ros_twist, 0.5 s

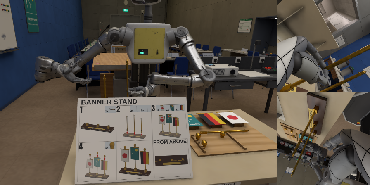R 407 -427 293, 23 91 33, -10 36 -93, 104, tips 9 -10 133, 25 112 135, 7 113 135, -11 113 131. L 487 -196 193, 15 -98 10, -99 -14 4, 0, tips 18 -42 122, 19 -60 123, 7 -48 68, -11 -46 60. Base. Camera 1481 -293 509, -94 15 -31, 15 99 2

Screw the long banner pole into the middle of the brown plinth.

right_twist: {linear: {x: 0.000, y: 0.000, z: 0.000}, angular: {x: 0.00, y: 0.00, z: 0.00}}
right_gripper: {position: 0.104}
right_thumb: {thumb_x: 0.000, thumb_y: 0.000, thumb_z: 0.000}
right_index: {index_x: 0.000, index_y: 0.000, index_z: 0.000}
right_middle: {middle_x: 0.000, middle_y: 0.000, middle_z: 0.000}
right_ring: {ring_x: 0.000, ring_y: 0.000, ring_z: 0.000}
left_twist: {linear: {x: -0.002, y: 0.001, z: -0.001}, angular: {x: -0.03, y: 0.00, z: 0.00}}
left_gripper: {position: 0.000}
left_thumb: {thumb_x: 0.000, thumb_y: 0.000, thumb_z: 0.000}
left_index: {index_x: 0.000, index_y: 0.000, index_z: 0.000}
left_middle: {middle_x: 0.000, middle_y: 0.000, middle_z: 0.000}
left_ring: {ring_x: 0.000, ring_y: 0.000, ring_z: 0.000}
cmd_vel: {linear: {x: 0.000, y: 0.000}, angular: {z: 0.000}}
